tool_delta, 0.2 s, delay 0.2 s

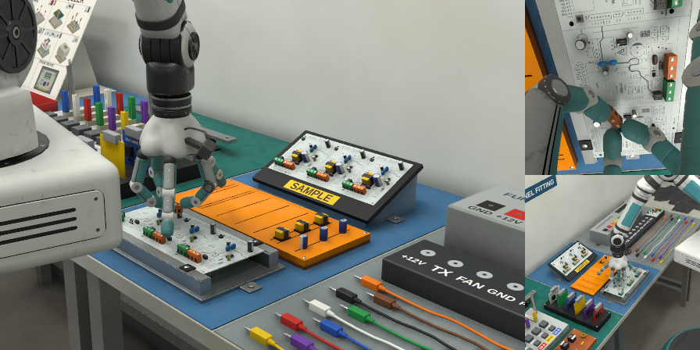R -132 445 1114, 1 100 0, -95 0 31, 17, tips 0 -16 132, 105 -34 136, 10 14 133, -10 13 132, -106 -35 135. Base. Camera 488, 0 33 94, 100 -1 0

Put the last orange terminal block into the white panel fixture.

R523557501499500551497t500501499i504499496m499498499r501499499l499500499
